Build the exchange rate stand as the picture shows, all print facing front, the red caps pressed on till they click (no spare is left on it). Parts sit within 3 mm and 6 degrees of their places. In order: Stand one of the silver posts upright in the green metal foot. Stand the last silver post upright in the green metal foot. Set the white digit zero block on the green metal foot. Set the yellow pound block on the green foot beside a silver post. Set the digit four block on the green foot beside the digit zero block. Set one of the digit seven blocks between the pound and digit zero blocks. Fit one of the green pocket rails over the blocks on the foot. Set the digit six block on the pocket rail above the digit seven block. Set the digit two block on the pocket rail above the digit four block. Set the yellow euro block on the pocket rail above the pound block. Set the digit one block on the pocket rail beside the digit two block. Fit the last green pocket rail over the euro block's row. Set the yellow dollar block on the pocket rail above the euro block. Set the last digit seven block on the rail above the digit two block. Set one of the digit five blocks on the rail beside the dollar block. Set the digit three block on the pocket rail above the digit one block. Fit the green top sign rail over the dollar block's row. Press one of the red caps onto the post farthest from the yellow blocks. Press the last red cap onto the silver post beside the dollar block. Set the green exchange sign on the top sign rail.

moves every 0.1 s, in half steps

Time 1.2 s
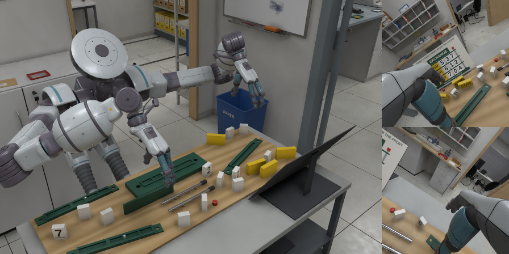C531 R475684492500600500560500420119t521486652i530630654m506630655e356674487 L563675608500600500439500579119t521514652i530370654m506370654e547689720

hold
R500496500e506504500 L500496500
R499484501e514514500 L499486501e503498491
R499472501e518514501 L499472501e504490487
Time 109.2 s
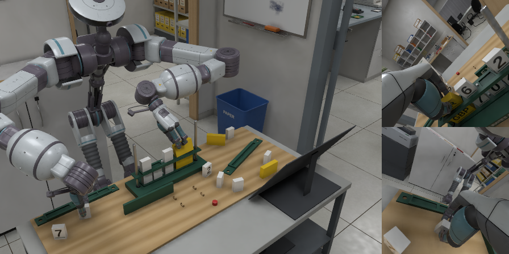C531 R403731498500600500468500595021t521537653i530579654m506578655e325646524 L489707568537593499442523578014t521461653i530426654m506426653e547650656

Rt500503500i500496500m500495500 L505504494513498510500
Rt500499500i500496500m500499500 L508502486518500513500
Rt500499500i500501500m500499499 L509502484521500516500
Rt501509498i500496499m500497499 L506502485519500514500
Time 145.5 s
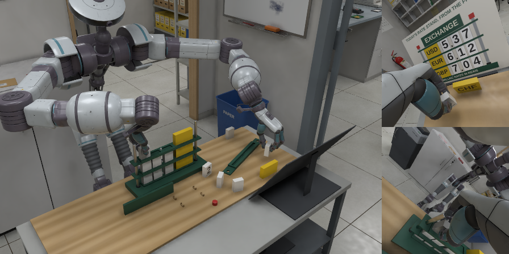C531 R456695541520597513439502579014t523539653i531573655m507574655e357642521 L588720581500600500416500554014t522460653i529425654m506426654e557654711

L500476500
hold
hold
hold
Rt501512497i499493498m500496498 L480490497500502500500e500492503
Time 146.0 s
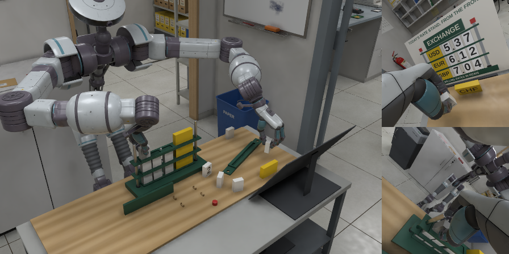C531 R457695541520597513439502579014t523539653i531573655m507574655e357642521 L588716581500600500416500554014t522460653i529425654m506426654e557653711

R500500500t499500500i500499500m500499500 L452480494500504497500e500488503
Rt500499500i500501500m500501500 L420466490501506496500e501484498
R500500500 L400460487502506494500e502486491
Rt500500499i500501500m500501500 L388452483502508494500e502484481
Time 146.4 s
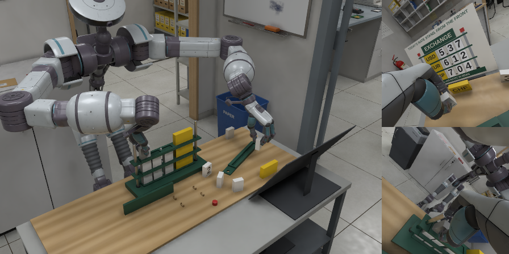C531 R457695541520597513439502579018t522536653i530575655m506575655e357642521 L574710579503600500418502557014t522460653i529425654m506426654e557651711

R501496498i500501500m500501500 L383450480502508494500e502482471
R500478500t500496500i500505500m500506500 L383448480502508494500e502482461
R498456503500504500500t500492500i500509499m500509499 L382448477502508494500e502480454
R490434513498522499500t499494501 L384446475502508494500t501478493e501478446
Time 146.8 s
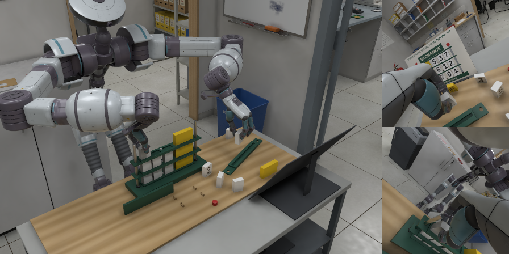C531 R457692540520597513439502579023t522534653i530578655m506579655e357640521 L554701576507600500421506561014t522460653i529425654m506426654e557647704

R482428524498540499500t499498500i500504500 L383444473501508496500e498478436
R471436528498556499500t499502500m499501500 L382446471501508496500e495474429
R466454525500564500500 L380448470499508494500e491470421
R464474515500568500500i499500500 L381452469499510494500
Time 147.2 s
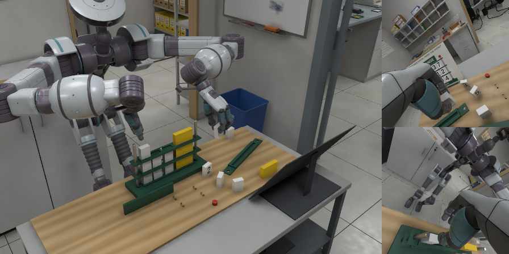C531 R452678545523597503471504596032t521532653i530584655m506584654e343634522 L528689570512599499425510565014t521460653i529425654m506426654e556642691

R462490507502570501500e399490515 L382454467499512494500
R461506498502570501500 L382460467499512494500
R460518493502570504500 L380466470498512493500e475474404
R457530488504568505500 L378472473498514493500e472474407
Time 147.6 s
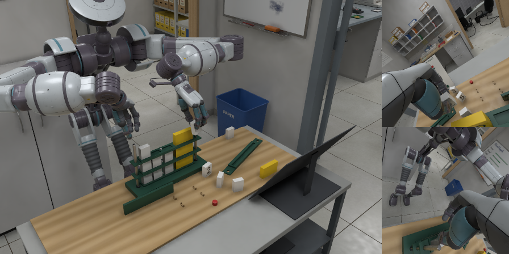C531 R445678545519598492519505598032t521532653i530584655m505584654e324633525 L504680564516599496431514571014t521460653i529425654m506426654e553638672

R453540483505568506500 L380478477496514495500e470476413
R451548478506568505500 L387488481495514494500e468486416
R450552480508568506500 L400496483495514494500e469486427
R448556483512568507500 L430512490497510498500
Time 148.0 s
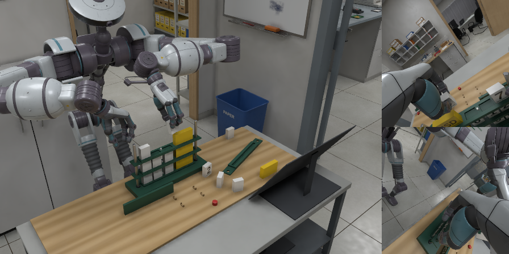C531 R436686541511599489557503582032t521532653i529584655m505584654e306635531 L484677560520598491438520576014t521460653i529425654m506426654e546634655

R446552485512566507500 L462518494498506499500
R446550492514564505500 L486522499
R450540500515560504500 L497512500
R458530503513548502500
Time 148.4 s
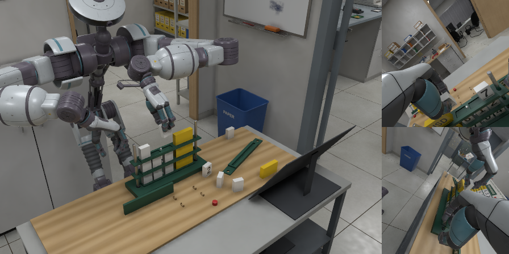C531 R424697539501600496590501544032t521532653i529584655m505584654e290640539 L476680558521597489441521578014t521460653i529425654m506426654e544635651

R470520503509532502500
R486510502503516500500
hold
R500500500500500500500
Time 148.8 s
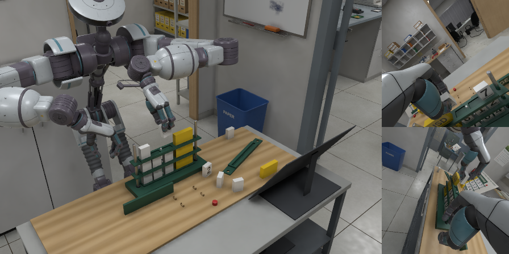C531 R419700540501600500596499529032t521532653i529584655m505584654e284642542 L476680559520597489441521578014t521460653i529425654m506426654e545635651

R500500500
hold
hold
L501516498498508499500
L501534496497514498500
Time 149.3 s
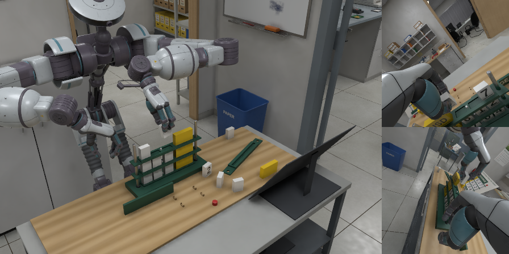C531 R419699540500600500596500530032t521532653i529584655m505584654e284642542 L476681558521597489443521579014t521460653i529425654m506426654e545636652

L502550497
L501554498498504499500e505528504
Re500492500 L500546500e503520502
L498532499
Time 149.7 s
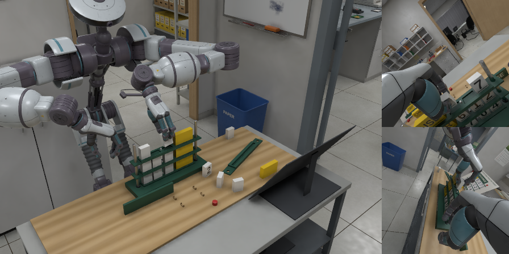C531 R420700540500600500596500530032t521532653i529584655m505584654e284642542 L477692558521597487447523582014t521460653i529425654m506426654e546642653

L498516499
L499512502
L498506503
L496504505
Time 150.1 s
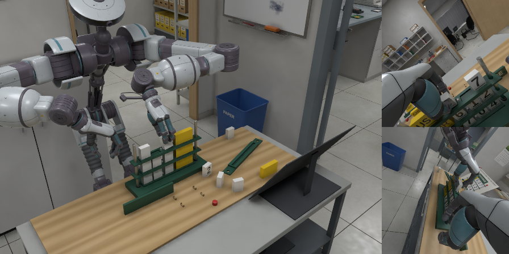C531 R420700540500600500596500530032t521532653i529584655m505584654e284641542 L476694558521597487447523581014t521460653i529425654m506426654e546643653

L498502503506500505500
L502500497513500510500
L508500489519500514500
L509500484521500516500
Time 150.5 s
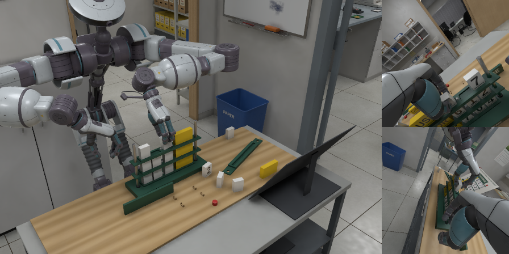C531 R419700540500600500596500530032t521532653i529584655m505584654e284641542 L476694558516599494446514583014t521460653i529425654m506426654e546643653

L506500485519500514500e500494497
L501500488512500511500e500496497
L504502495502500511500e508506513
L506504502493500512500
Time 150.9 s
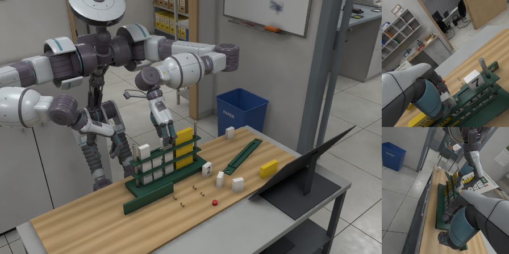C531 R419700540500600500596500530032t521532653i529584655m505584654e284641542 L477695556507600503445501584014t521460653i529425654m506426654e546643653

L510502507490500513500t500478493
L511500508491500508500
L506504505494500505500
L502506501
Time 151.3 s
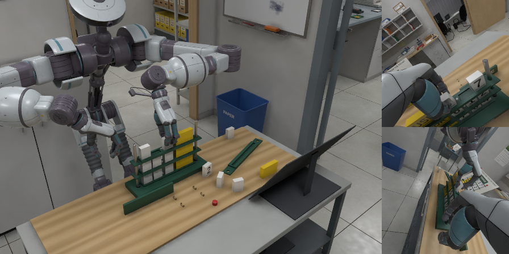C531 R420699540500600500595500530032t521532653i529584655m505584654e284641542 L478695557500600497445503583014t521460653i529425654m506426654e549646659

hold
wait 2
Lt501483495i500511496m500506498
L501500498t500494499i500504499m500502499
Lt500501500i500499500m500499500
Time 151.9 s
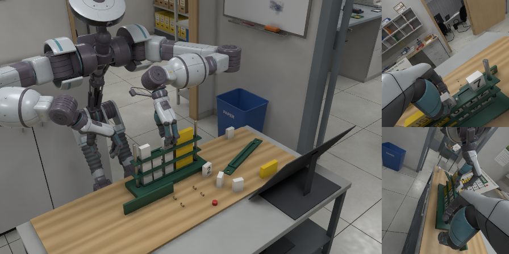C531 R420700540500600500596500530032t521532653i529584655m505584654e284641542 L478695557500600497445503583016t520461653i529425654m505425655e549647660

hold
Li500499500m500499500
L500498500t500500499i500499500m500499500
L500478500t500502500i500497500m500497500
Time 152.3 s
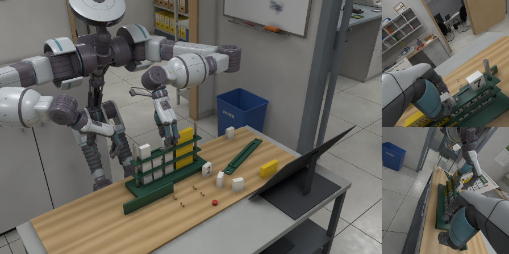C531 R420700540500600500596500530032t521532653i529584655m505584654e284641542 L478695557500600497445503583019t520462653i529423655m505423655e549647660

L504456498i500498500m500498500
L525440486500502500500t500505500i500496500m500495500e501466508
L552444471500506503500t501506500i500494500m500493500e508470523
L583474459500510503500t501504500e512490537
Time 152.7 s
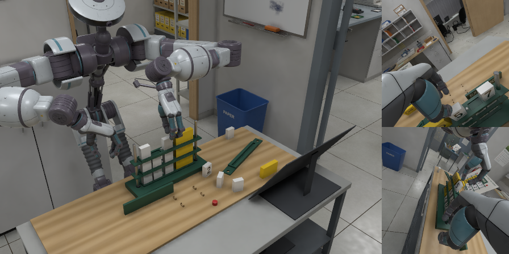C531 R419700540500600500596500530032t521532653i529584655m505584654e284641542 L485684553499600497447502585030t521468653i529417655m505417655e549641662

L604512455500512503500e516516545
L614540455500514503500e515530544
L612554457499514502500e513536540
L609562461500514500500e511536536
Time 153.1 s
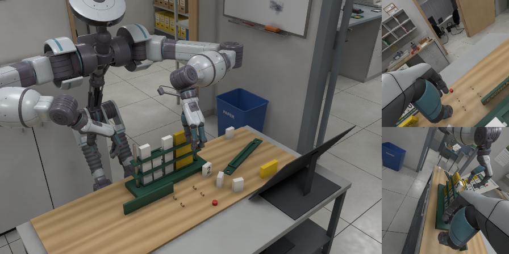C531 R420700540500600500596500530032t521532653i529584655m505584654e284641542 L507692544498600498456500590033t521469653i529415655m505415655e552646669

L605564466500512500500e506534525
L604568471500510500500e504534521
L606570472498510499500e504532518
L608568476500510497500
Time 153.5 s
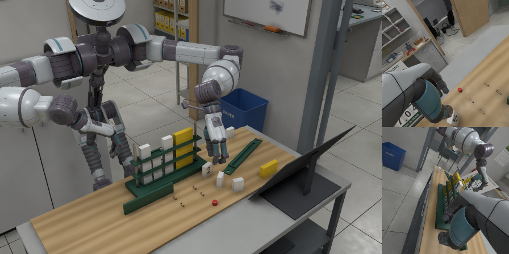C531 R419699540500600500596500530032t521532653i529584655m505584654e284641542 L525704538498600500462500592033t521469653i529415655m505415655e553652673

L604566481500508497500
L598558483500506497500
L587552487500504497500
L560548493500504497500e499516502
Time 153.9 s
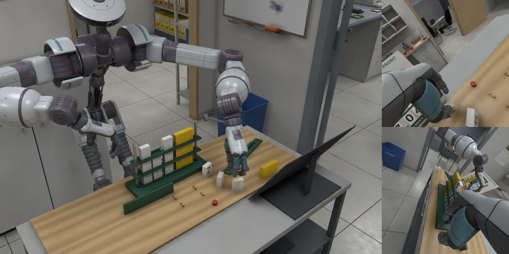C531 R420700540500600500596500530032t521532653i529584655m505584654e284641542 L545716535499600501467499594033t521469653i529415655m505415655e553657674

L532540497
L511528498
L502516501
hold
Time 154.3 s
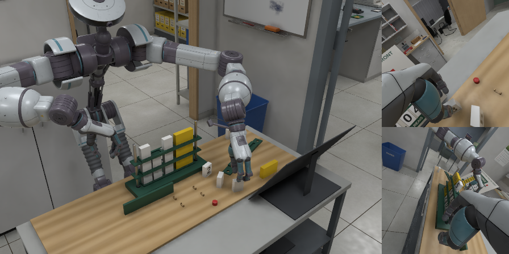C531 R420700540500600500596500530032t521532653i529584655m505584654e284641542 L549722534500600500468500595033t521469653i529415655m505415655e553659674

hold
hold
L502522501
L502542501
L502554501
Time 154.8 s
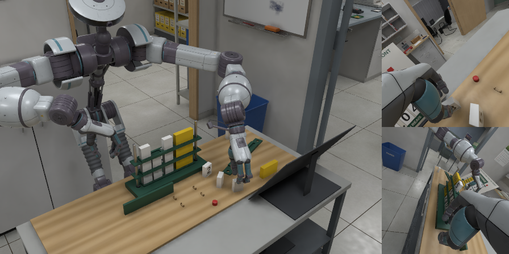C531 R419699540500600500596500530032t521532653i529584655m505584654e284641542 L549724535500600500468500595033t521469653i529415655m505415655e553661674

L500544500t500498500i500502500m501502500
L500528500500498500500t500495500i500505500m501506500
L500514500
L500504500500500500500t500496500i501505500m500506500
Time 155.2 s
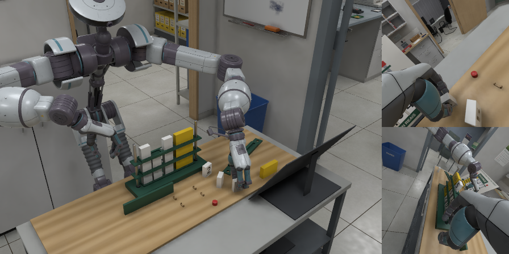C531 R420700540500600500596500530032t521532653i529584655m505584654e284641542 L549732535500600500467500594027t521466653i529418655m506419655e552664674

Lt500497500i501505500m500506500
Lt500497500i500505500m500506500
Lt500497500i500505500m500506500
Lt500501500i500503500m500501499
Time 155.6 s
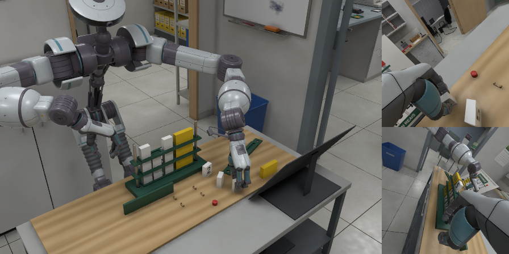C531 R420700540500600500596500530032t521532653i529584655m505584654e284641542 L549732535500600500467500594017t521463653i530424655m506426655e552665674

Lt501492498i500505498m500503498
Lt502483495i499509496m500505497
L500498500t502476492i499513495m500507497e500492500
L500478500m500507497e503482500
